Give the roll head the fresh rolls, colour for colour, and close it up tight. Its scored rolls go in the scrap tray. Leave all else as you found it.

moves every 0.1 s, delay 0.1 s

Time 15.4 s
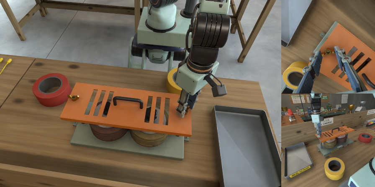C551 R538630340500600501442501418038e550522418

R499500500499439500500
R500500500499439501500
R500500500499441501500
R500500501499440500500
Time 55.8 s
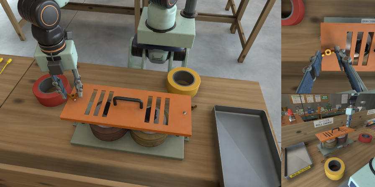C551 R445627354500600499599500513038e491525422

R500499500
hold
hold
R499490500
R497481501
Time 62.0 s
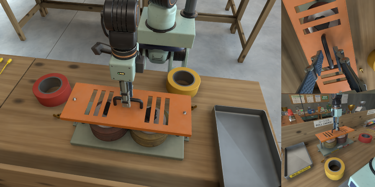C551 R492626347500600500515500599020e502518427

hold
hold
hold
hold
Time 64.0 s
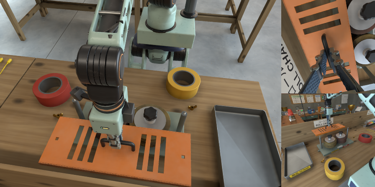C551 R485632307500600501515499599011e498551393

R497547484
R498546491
R500543495
R500536498
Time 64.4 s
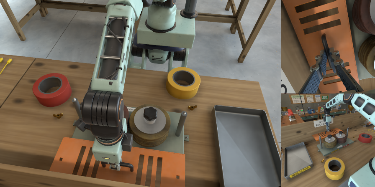C551 R484654302500600500515500599011e497563387

R500528500
R499519500
R500512500
R500508500
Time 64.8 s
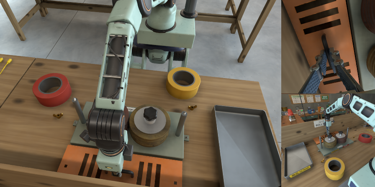C551 R484665302500600500515500599011e497568385

R500506501
R500503501
R500502501500501500523
hold
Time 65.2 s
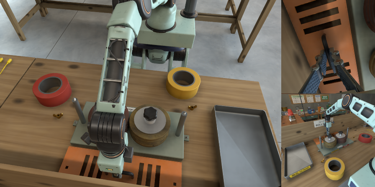C551 R484666302500600500516500599014e497569385

hold
hold
hold
hold
R500487501500508500500
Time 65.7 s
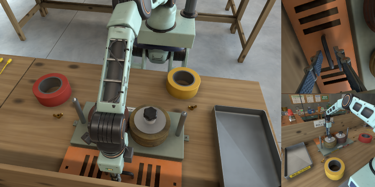C551 R484667302500600500516500599034e496569385

R500475502500520500528e500486504
R499469504500535500500
R498472507500548499500
R498474509500554499500
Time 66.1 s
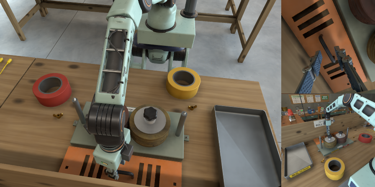C551 R484657304500600499552501585050e498561388

R498477511501556499500
R497480513501555499500
R496482514501556499500
R496484515500556500500
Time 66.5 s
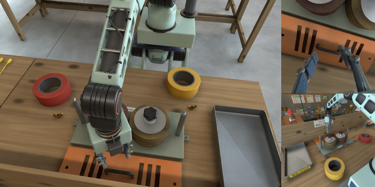C551 R483647309500600500598500519062e501551392

R496487515500555500500
R496488516500556499500
R495489517501556499500
R495490518501555499500
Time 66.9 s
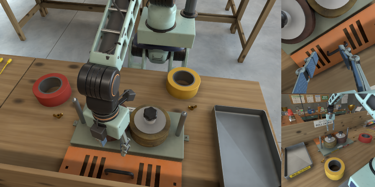C551 R481641316500600499579499439062e506542396

R496492518500555500500
R495493518500555500500
R495493518501555499500
R495494519501555499500
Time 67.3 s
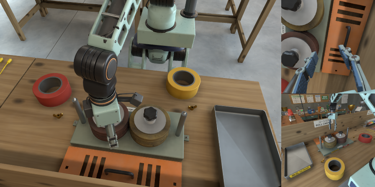C551 R479638324500600499508499400062e511536400

R495495520501555500500
R495495521500556500500
R494495521500555500500
R494496522501556499500
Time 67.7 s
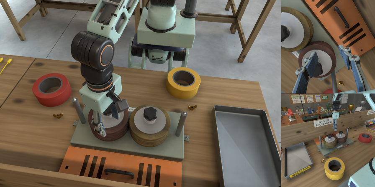C551 R477635332500600499431500428062e517531404

R494496523501555499500
R493496525500555500500
R493496527500554500500
R494496525501543500500
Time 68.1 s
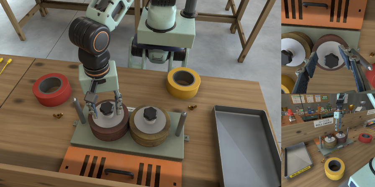C551 R474633343500600499400500502062e523526408

R494497521501531500500
R497498512501517500500
R499499504
hold
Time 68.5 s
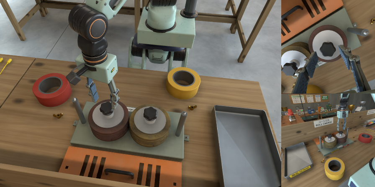C551 R472632350500600500409500541062e525524410

R500501500
R500502500
R501512500
R502522500
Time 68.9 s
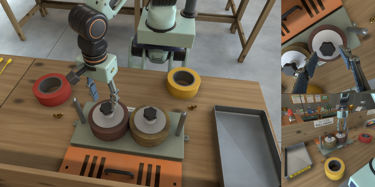C551 R472633350500600500408500540062e525525409

R502524500
R501519500
R500510500
hold
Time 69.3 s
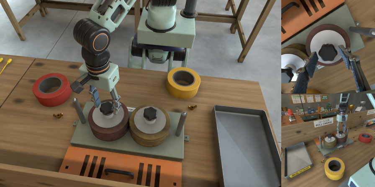C551 R473642350500600500408500540062e524528406

R500500500
R500500500500500500474
hold
hold
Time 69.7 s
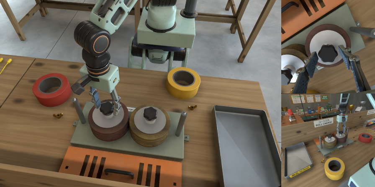C551 R473642350500600500408500540055e524528406

hold
hold
hold
hold
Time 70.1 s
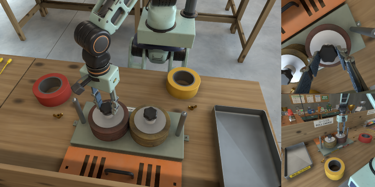C551 R473642350500600500408500540047e524528406

hold
R500500500500476500500
R500500500500451500500
R500500500500442500500e482493510
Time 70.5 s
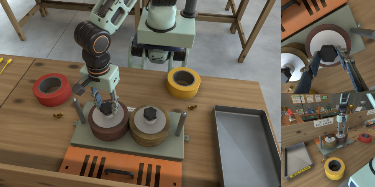C551 R473642350500600500402500518046e521527408

R500499500500441500500
R500499500500441501500
R500499500499442501500
R500499500499441501500
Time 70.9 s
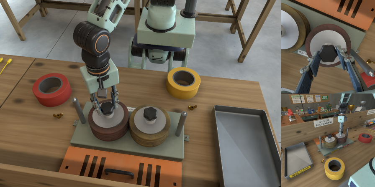C551 R473642350500600500424501435046e514525411

R500499500499441501500
R500499500499442501500
R500499500499442501500
R500499500499442501500
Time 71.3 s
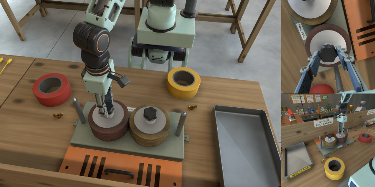C551 R473642350500600501502501400046e508524414

R500499500499443501500
R500499500499442500500
R500499501499442500500
R500499501499442500500
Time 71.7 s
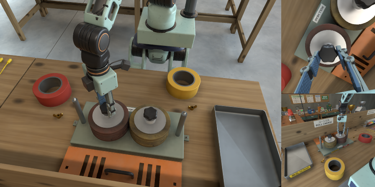C551 R473642350500600501577500436046e503524417

R500499501499441500500
R500499501499442500500
R500499501499442500500
R499499501499442500500
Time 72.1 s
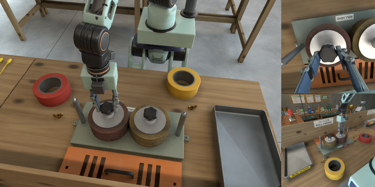C551 R473642350500600501598500519046e497524419

R499499501499442500500e483502509
R499499501499441500500
R499499501499442500500
R499499501499442500500
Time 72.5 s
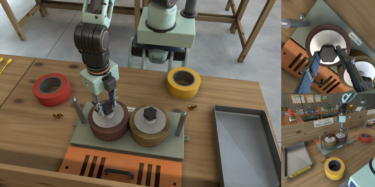C551 R473642350500600500548499588046e490526423

R499499501499442500500
R499499501499441500500
R499499501499442500500
R499499501499441500500
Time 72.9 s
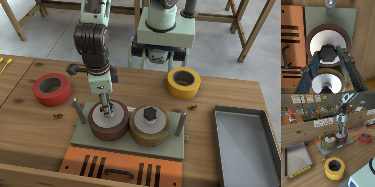C551 R473642350500600501463500593046e484528425

R499499501499442500500
R499499500499441500500
R499500501500447500500e478512508
R499499500499467500500
